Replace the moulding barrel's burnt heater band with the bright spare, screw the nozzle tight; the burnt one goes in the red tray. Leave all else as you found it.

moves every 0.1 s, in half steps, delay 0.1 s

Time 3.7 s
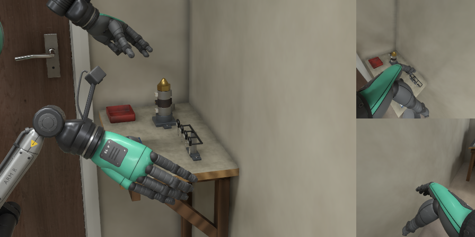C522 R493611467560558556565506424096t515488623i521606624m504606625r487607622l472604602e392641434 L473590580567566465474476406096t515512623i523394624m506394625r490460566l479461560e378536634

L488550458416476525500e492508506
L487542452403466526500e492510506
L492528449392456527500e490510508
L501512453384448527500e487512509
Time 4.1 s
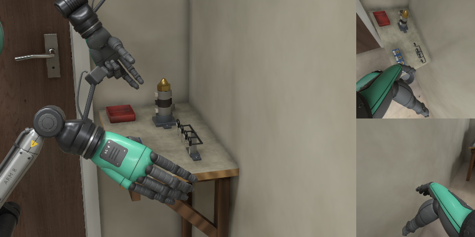C522 R493611467560557556565506424096t515488623i521606624m504606625r487607622l472604602e392641434 L470599571567547443499423436096t515512623i523394624m506394625r490460566l479461560e377537635

L515494463380438528500e487514509
L531478483376428529500e490516508
L546468505376420529500e489516510
L557464535376414527500e489518512
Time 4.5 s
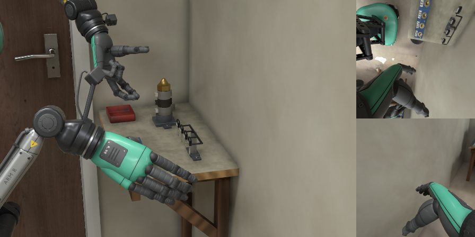C522 R493611467560558556565506424096t515488623i521606624m504606625r487607622l472604602e392642434 L475596565588515454528406522096t515512623i523394624m506394625r490460566l479461560e375539636

L561468562381412524500e489520512
L560476591386410522500e487518511
L554488610392410519500e487516509
L544502624404412516500e490514508
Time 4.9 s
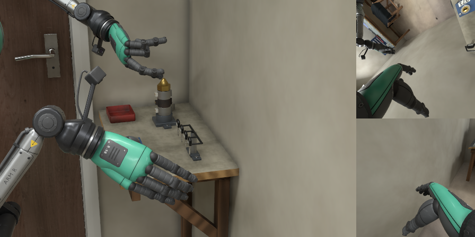C522 R493611467560557556565506424096t515488623i521606624m504606625r487607622l472604602e391641434 L488591581599514506500461592096t515512623i523394624m506394625r490460566l479461560e373542638

L529514624417418513500e490512506
L516522619428426509500e493508504
L505526606441434506500e495506503
L497524588453446505500e496504501
